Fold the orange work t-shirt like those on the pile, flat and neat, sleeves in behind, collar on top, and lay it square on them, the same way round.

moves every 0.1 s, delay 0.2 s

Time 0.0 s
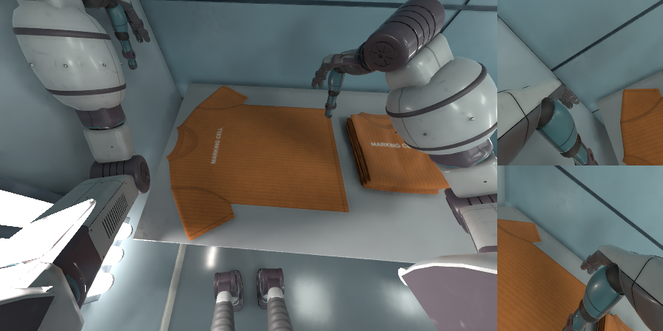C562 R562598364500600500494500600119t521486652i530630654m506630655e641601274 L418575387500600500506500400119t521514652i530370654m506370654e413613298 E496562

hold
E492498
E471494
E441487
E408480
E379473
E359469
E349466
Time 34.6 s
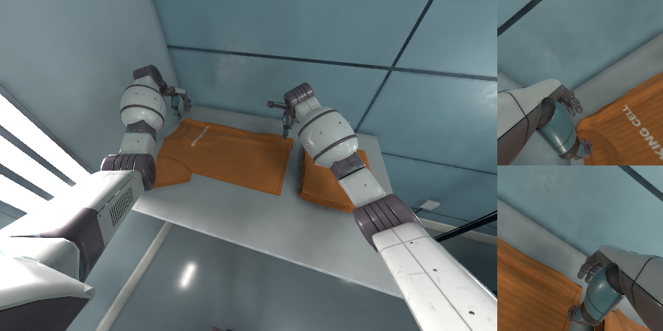C549 R548631420500600500529500596063t521516653i530599655m506599654e586605293 L411631461501600500471500404063t522484653i530400655m506400654e414601329 E517549

R496500488i500499500m500499500 L496501488t500499500
R493501479t500501500 L493501479t500496500i500502500
R491502471t500502500i500498500 L491501472t500499500m500501500e491525479
R489503466t500503500e511515483 L489502467500500500500t500497500i500503500m500501500e490528475
R488503464t500508499i500495499m500498499 L489503465t500492499i500506499m500504499
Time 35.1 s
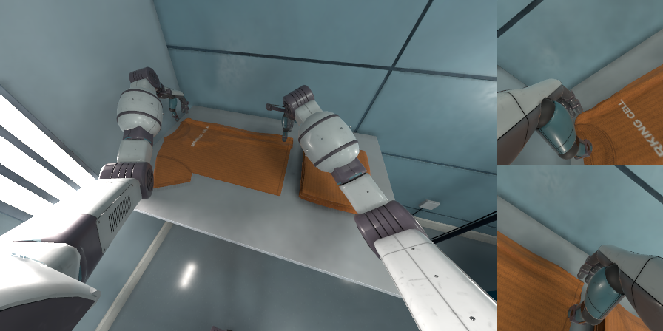C549 R545631410500600501529499596060t521518653i530598655m506599654e589610288 L408631451500600500471501404059t522481653i530402655m506401654e411609322 E517549

R489504465t500501500i500499500m500499500 L489504465t499500500i500501500m501500500
R488506466t500505500i500496500m500497500 L489506467499500500500t500496500i500503500m500502500
R489507468t500498501i500501501 L489507469t500503500i500498500
R489508470t500499500i500499500m500499500 L490508470t500501500i500501500
R490509471498499500500t500498500m500499500e505510486 L490508472499500500500t500501500i500499500m500502500
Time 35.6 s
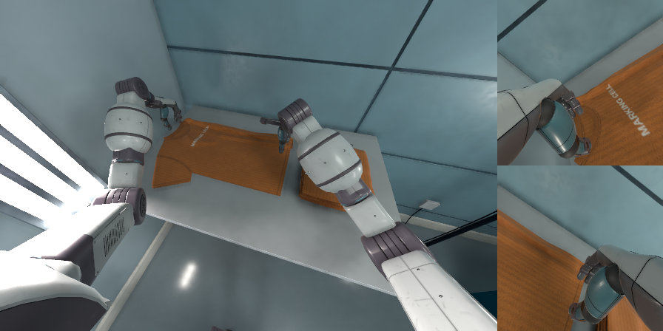C549 R540633393500600501530499596052t522523653i530594655m506596654e593619278 L403634435500600501471501404052t521478653i530406655m506404654e405622308 E517549

R491510473t500500499e506509486 L491510474i500501500
R492512475t500501500m500499500 L492512476t500497500i500502500m500501500
R492516477 L493516478t500499500i500501500
R493520481 L493520482
R495523484 L494523485t500501500i500499500
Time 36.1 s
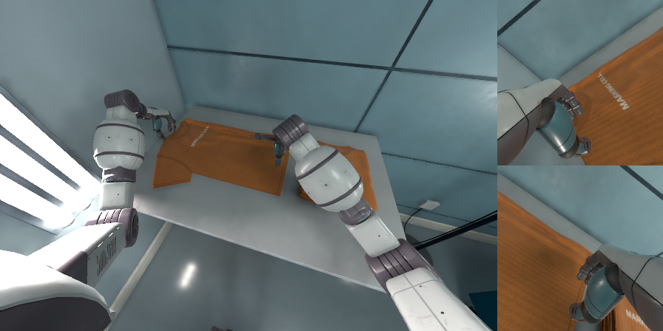C549 R535640379500600500529500596052t521522653i530594654m506595654e595626269 L398640421500600501471501404051t521477653i530407655m506405654e401631295 E517549

R496520489 L496521489e502510487
R497514493500500500500 L498514494
R499506497 L500506498
R500503499 L500502499
hold
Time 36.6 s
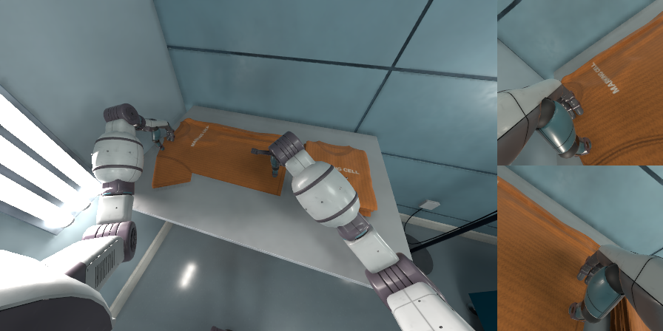C549 R533648373500600500529500596052t522522653i530594654m506595654e595630263 L396648416500600500471500404052t521478653i530406655m506405654e401635289 E517549

hold
R499503499 L500503500
R499507497 L500506501
R499509497 L501508501
R500508497 L501507500
L500505500
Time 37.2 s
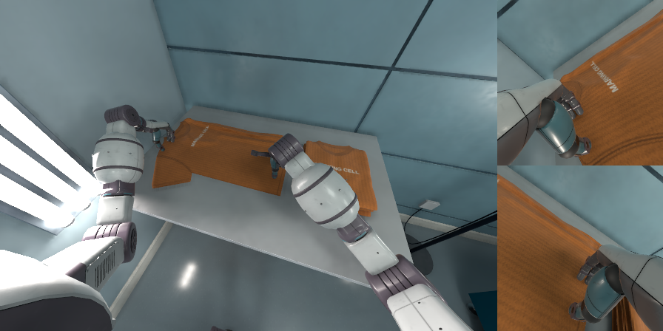C549 R533650373500600500529500596052t522522653i530594654m506595654e595631262 L396650416500600500471500404052t521478653i530406655m506405654e401635288 E517549

R500501500
hold
hold
R500501500
R500502500 L500501500
R500503500 L500502500
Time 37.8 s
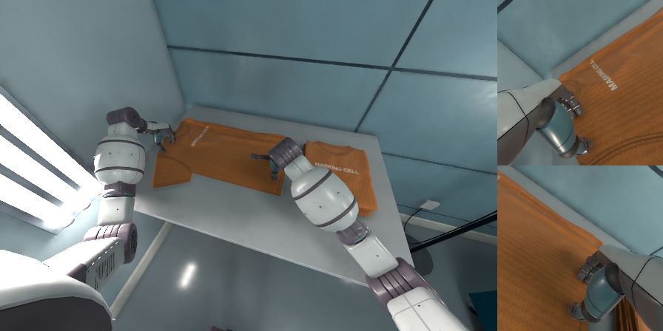C549 R533652372500600500529500596052t522522653i530594654m506595654e595632261 L396652417500600500471500404052t521478653i530406655m506405654e401635288 E517549

R500503500 L500504500
R500503500 L500504500
R500503500 L500503500
R500504500 L500503499
L500504500
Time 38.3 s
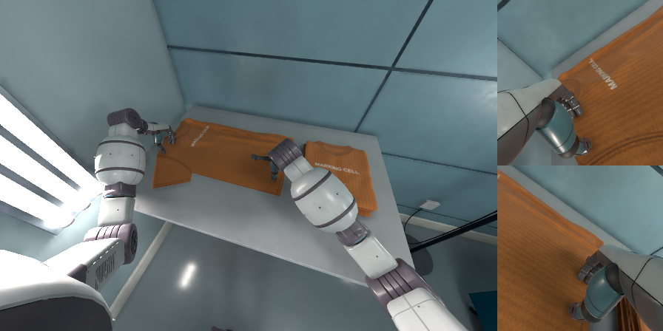C549 R533653372500600500529500596052t521522653i530594654m506595654e595632261 L396653417500600500471500404052t521478653i530406655m506405654e401636288 E517549

hold
R500504500t500499500
Rm500499501
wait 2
Lm500500501
Rt500503500i500497500m500497500 Lt500497500i500503500m500503500
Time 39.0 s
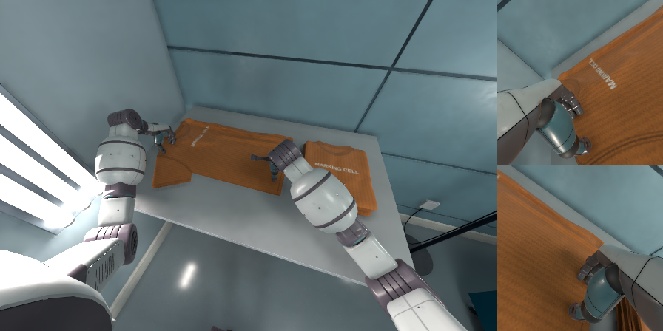C549 R533653373500600500529500596052t521522653i530594654m506594655e595632261 L396653417500600500471500404052t521478653i530406655m506406654e401636288 E517549

Rt501512498i500493499m500496499 Lt500493500i500504500m500502500
Rt502524495i500485498m500492498 Lt501480497i500513498m500506499
Rt502531492i500481496m500490497 Lt503468492i500520495m500510497
Rt502527492i500482496m500489498 Lt503466490i500523494m500513497
Rt501514496m500492499 Lt502480494i500515497m500510498
R500502500t500500502i500497500m500495501 L500501499t500497500i500505500m500505500
Rt499493504i500501502m500499502 L500502499t499505503i500501501m500502501
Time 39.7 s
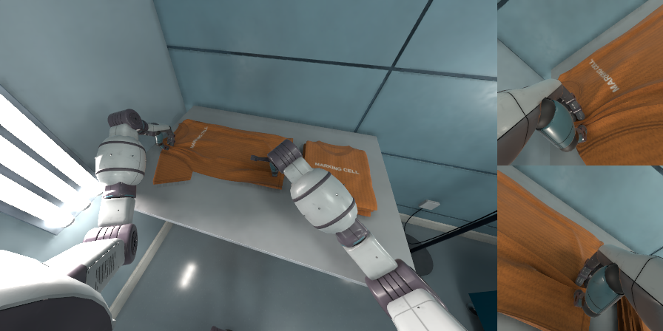C549 R533654372500600500529500596003t524554646i530574651m506581651e595632260 L396654417500600500471500404003t524446646i530427650m506419651e401636287 E517549

R500503499t499491504i500503502 L500503500t499508504i500499501m500500502
Rt499492504m500500502 Lt499509504i500498502
R500504500t499493503 L500504500t499508503
Rt499493502i500503501 Lt499506502i500498501m500500501
Rt499493502m500501501 Lt499506502i500497501m500499501
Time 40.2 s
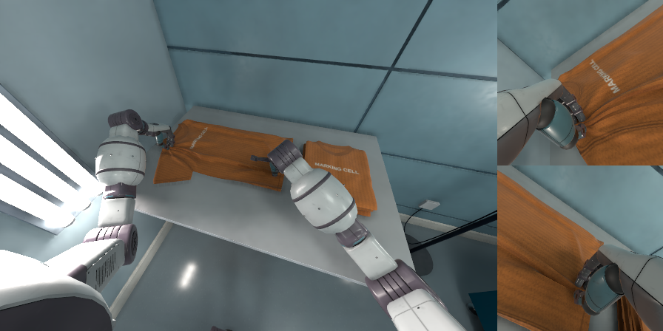C549 R533654373500600500529500596009t523547651i530575653m506577653e595632261 L396654417500600501471501404009t523454651i530426653m506422653e401636288 E517549

Rt499490502i500505502m500504501 Lt499509502i500494501m500497501
R500504500t499487502i500508501m500507501 Lt499513502i500490501m500494501
Rt499486502i500509501m500508501 L500504501t499513502i500490501m500493501
Rt499487502i500508501m500507501 Lt500513502i500492501m500494501
Rt500489502i500506501m500505501 Lt500511501i500494501m500496501
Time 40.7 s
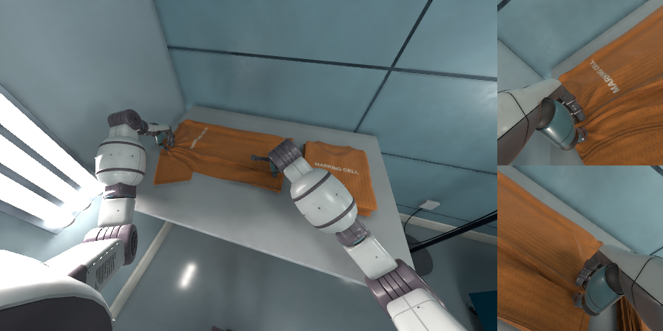C549 R533653373500600500529500596024t522538652i530582654m506582654e594632261 L396654417500600500471500404025t521463652i530418654m506417654e401636288 E517549

R500504500t500489502i500505501m500505501 Lt500510501m500497501
Rt500490501i500505501 L500504500t500508501
Rt500498500i500502500m500501500 Lt500499500i500503500m500502500
R500504501t500509498i500496499m500497499 Lt501488498i500507499m500503499
Rt501520495i500489497m500494498 Lt502474494i500515496m500508498
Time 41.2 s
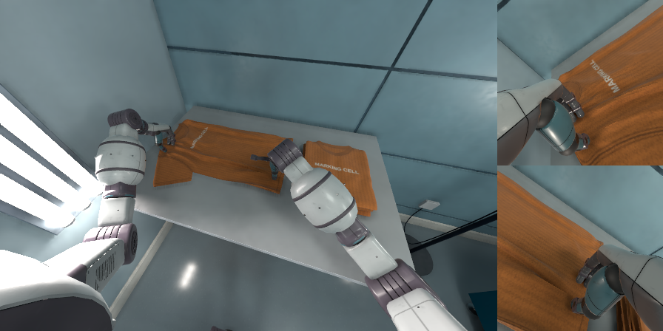C549 R533653372500600500529500596034t521531653i530585654m506586654e595632261 L396653417500600500471500404037t521471653i530414655m506414654e401636288 E517549

R500503500t503530491i500481495m500490497 Lt504464488i500521493m500511496
Rt503528490i500482494m500491497 Lt503474491
R500502500t502515495i500490497m500494499 L500502500t501491497i500507498m500505499
R500502500t500505499i500495499 L500502500t500498500i499503500m500501501
Rt500498502i500498501m500501502 L500503500t499504502i499500501m500500502
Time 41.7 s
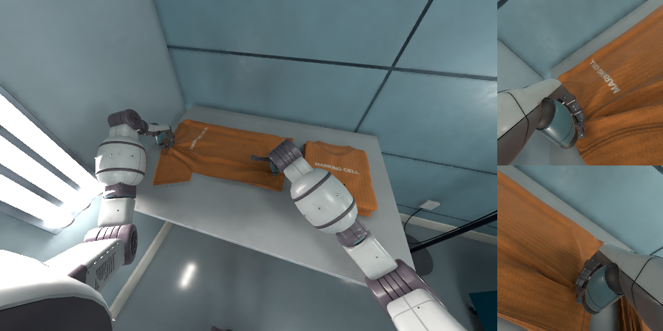C549 R533654372500600500529500596000t523555647i530573651m506575651e595632260 L396654416500600500471500404000t523447648i530428651m506425651e401636287 E517549

R500503500t499495503i500500501 Lt499506503
R500504501t499493503i500501501m500502502 Lt499507503i500498501
L500504500t499506503i500497502
Rt499493503i500503502 Lt499506502m500499502
L500505500i500497501m500498501
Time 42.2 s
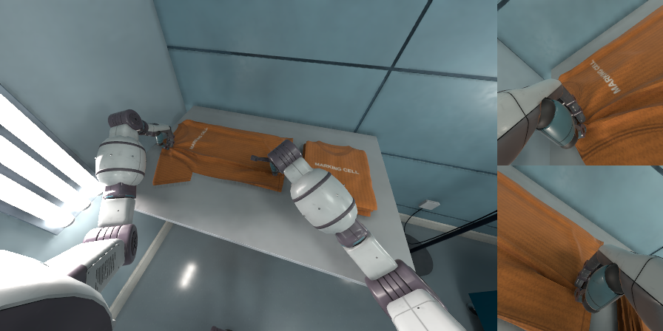C549 R533654373500600500529500596002t523551650i530573652m506576653e594632261 L396654417500600500471500404005t522452650i529427652m506425653e401636288 E517549

Rt499491502i500504501m500503501 Lt500507501i500496501m500497501
R500505500t499488502i500506501m500503501 L500505501t500508502i500495501m500496501
Rt499488502m500503501 Lt500509501i500495501
R500504500t500488502i500505501m500503501 L500504501t500508502i501494502m500496502
Rt500489502i500504501 Lt499508501
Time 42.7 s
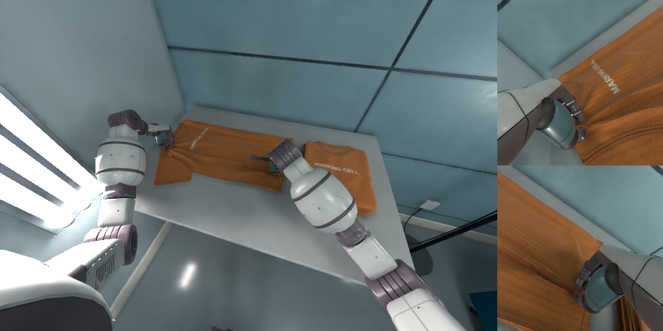C549 R533653373500600500529500596012t522544651i530576654m506578653e594632261 L396654417500600501471501404014t522458652i529424654m506423653e401636288 E517549

Rt500497502i500499501m500498501 Lt500503501i500497501m500498501
Rt501507499i500496499m500498500 Lt500492499i500504499m500502500
R500504500t502519495i500489496m500495498 Lt501482496i500510497m500505498
Rt503527490i499484494m500492496 Lt502476492i500514495m500507497
R500503501t503527488i499483493m500490496 L500504500t503471488i499518493m500510496
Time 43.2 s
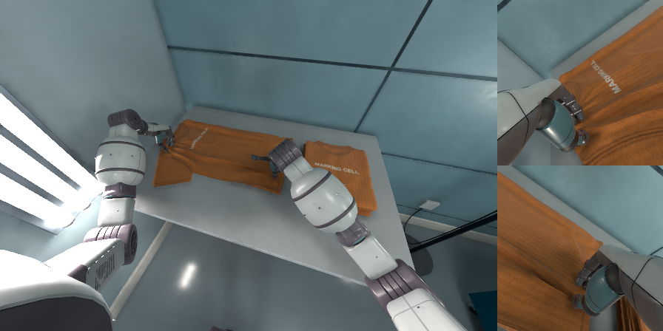C549 R533653373500600500529500596014t522542652i530575654m506577654e594632261 L396654417500600501471501404017t521460653i530423654m506423654e401636288 E517549

Rt503522490i499485494 Lt503477490i499515494
R500503500t503522490i500484494 Lt503478490i499515494m500507498
Rt503521491i500484495 Lm501507498
Rt502517493i500486495m500498500 L500504501t503482492i500514495m501506498
Rt501513496i500488497m500499501 Lt502486495i500512497m501505499
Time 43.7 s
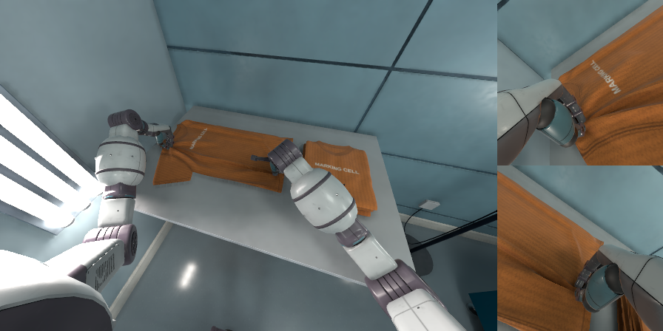C549 R533654372500600500529500596000t522554649i529571652m506568650e594632261 L396654417500600500471500404000t522448649i529429652m506428652e401636287 E517549

R500504501t501508498i501492498m500501502 Lt502490497i500509498m500503500
Rt500504499i501494499m500502502 Lt501493498i500506498
Rt501509497i500491497m500499500 Lt502486495i500511496m500505498
Rt500508497i500492498m500499500
R499504500t502517493i499486495m500496498 Lt503477490i500517493m500508497
Rt503527487i499480491m500493497 Lt504473488i500519492m500509497
Ri499479491 L500504500t504473487m500509496
Rt504527487 Lt504472487i499520491m501509496
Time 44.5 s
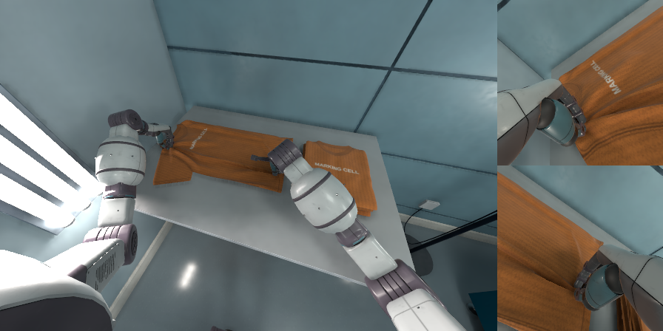C549 R533654373500600500529500596000t522553651i529570653m506567651e594632261 L396654417500600501471501404000t522448651i530431653m506431653e401636288 E517549

Rt504528487m501494498
Ri501478491
Lt504474487i498520491m500507497
Rt504528487i499477491m500493497 Li498520491
hold
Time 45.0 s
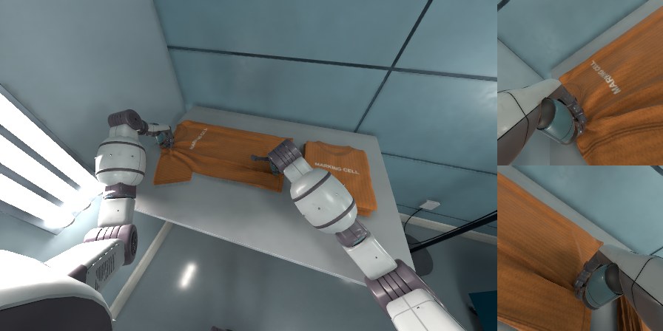C549 R533654373500600500529500596000t523556650i534568653m506567652e594632261 L396654417500600500471500404000t521442649i532433653m506435651e401636288 E517549

Lt505478489i497518492
Rt504528486i497479490m501492496
Ri497478490
Rt504528486 Li497517492m501507497
Rt504521489i493486493m500493497 Lt506478489
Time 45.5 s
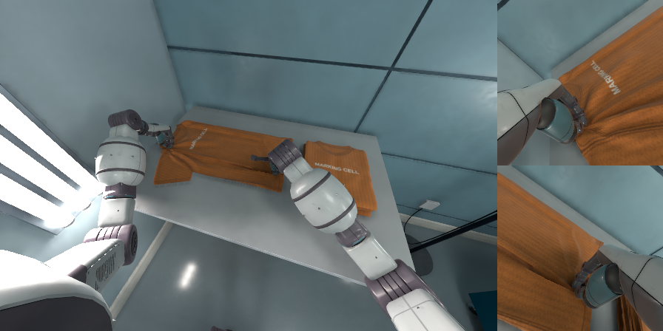C549 R533654373500600500529500596000t522567646i535558651m506563651e594632261 L396654417500600500471500404000t519441648i531435652m506435652e401636288 E517549

Rt504515492i494491495 Li498518492
Ri494490495
Ri496487494m501494498 Li501520491
Ri497486493
Ri497485492
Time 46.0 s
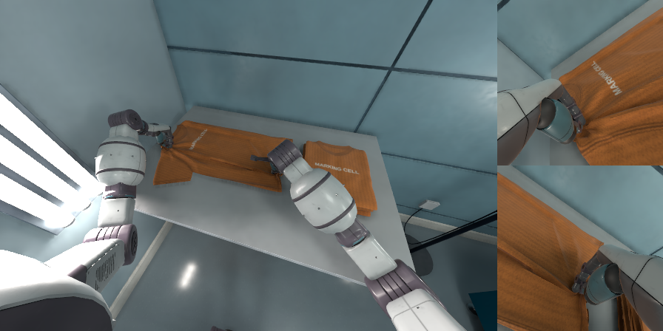C549 R532654373500600500529500596000t520569645i531560652m505563651e594633261 L396654417500600500471500404000t517441648i527434653m506434652e401636288 E517549

Ri496486493
hold
Ri494491496
hold
Rt504514492i494490495
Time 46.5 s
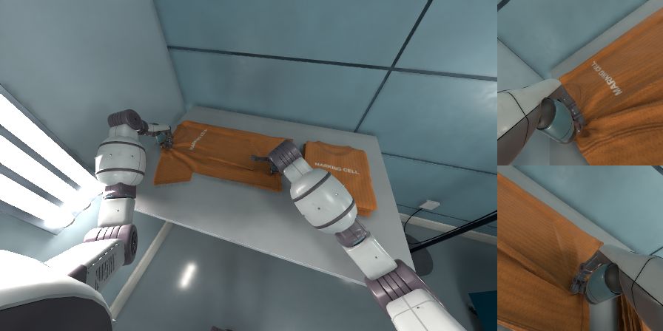C549 R533654373500600500529500596000t521570645i534558651m506562652e594633261 L396654417500600500471500404000t517441648i526434653m506434653e401636288 E517549

Ri496487493
Rm501493497
Ri499485492
Rt507514493
hold
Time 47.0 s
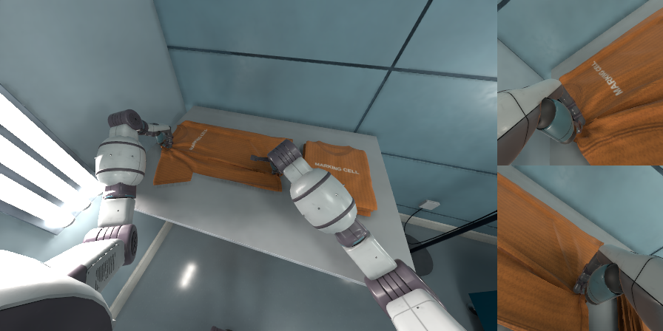C549 R532654372500600500529500596000t518570645i530559651m504563652e594633261 L396654417500600500471501404000t517441648i527434653m506434653e401636288 E517549

Ri496487493
Ri495488494
Rt505514492
hold
Ri494491495
hold
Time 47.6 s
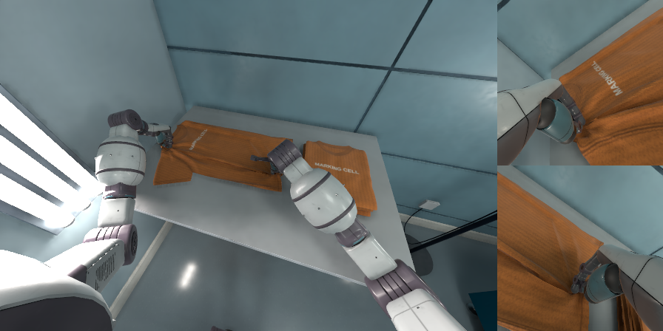C549 R533654373500600500529500596000t522570646i535556650m506562652e594632261 L396654417500600500471500404000t517441648i527434653m506434653e401636288 E517549

Ri495490495
Ri497486493
hold
Ri496487493
hold
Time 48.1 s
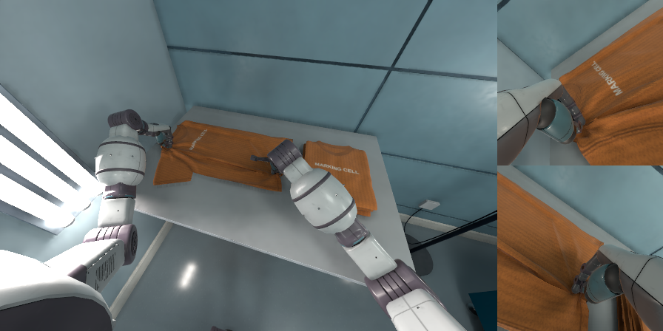C549 R533654373500600500529500596000t520571645i531558651m505562652e594632261 L396654417500600500471500404000t517441648i527434653m506434653e401636288 E517549

Ri498485493
Ri497486493
hold
hold
hold
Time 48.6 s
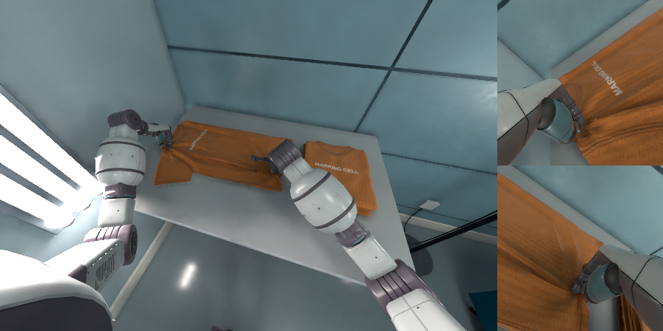C549 R533654373500600500529500596000t519571645i530559652m505563652e594633261 L396654417500600500471501404000t517441648i527434653m506434653e401636288 E517549

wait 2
R501500501 L499501501499500501500
R501496502 L500497502
R501490503m502492496 L500491503
R501485504500501499500 L501485504
R501482506 L502482505
R501482507500500500500 L502483506t504512505i503497501m500497502
